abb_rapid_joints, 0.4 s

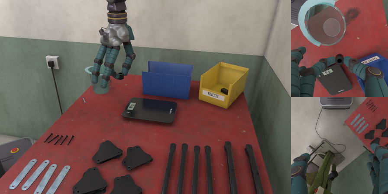R joints -21 49 2 77 -23 64 -56, 751 60 417, 0 0 -100, 0 100 0, 202, tips 0 -119 232, 37 116 235, 0 116 235, -37 116 235. L joints 79 34 18 114 -51 23 -91, 285 699 121, 1 0 -100, -31 95 0, 23, tips 0 27 231, 37 -124 232, 0 -24 234, -37 -135 228. Torso joints 232. Camera 1216 255 564, -74 46 -49, 53 85 1
T_ROB_R: MoveAbsJ [-20.6,49.1,2.4,76.6,-22.6,64.1,-56.0], vmax, fine, tool0;
T_ROB_R: g_MoveTo 201.7;
T_ROB_R: Set_thumb [0.0,-119.0,232.1];
T_ROB_R: Set_index [36.8,116.3,234.7];
T_ROB_R: Set_middle [0.0,116.3,234.7];
T_ROB_R: Set_ring [-36.8,116.3,234.7];
T_ROB_L: MoveAbsJ [78.7,33.6,17.8,113.9,-51.5,22.7,-91.4], vmax, fine, tool0;
T_ROB_L: g_MoveTo 22.9;
T_ROB_L: Set_thumb [0.0,27.4,231.3];
T_ROB_L: Set_index [36.8,-124.2,232.4];
T_ROB_L: Set_middle [0.0,-23.8,234.0];
T_ROB_L: Set_ring [-36.8,-134.8,228.3];
Set_torso [232.0];

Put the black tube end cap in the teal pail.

T_ROB_R: MoveAbsJ [-20.7,49.1,2.3,76.7,-22.7,63.9,-55.9], vmax, fine, tool0;
T_ROB_L: MoveAbsJ [88.0,25.6,24.2,122.3,-46.0,23.1,-100.7], vmax, fine, tool0;
T_ROB_L: g_MoveTo 8.1;
T_ROB_L: Set_thumb [0.0,20.9,229.4];
T_ROB_L: Set_index [36.9,-125.2,232.1];
T_ROB_L: Set_middle [0.0,-13.5,230.7];
T_ROB_L: Set_ring [-36.9,-133.9,228.7];
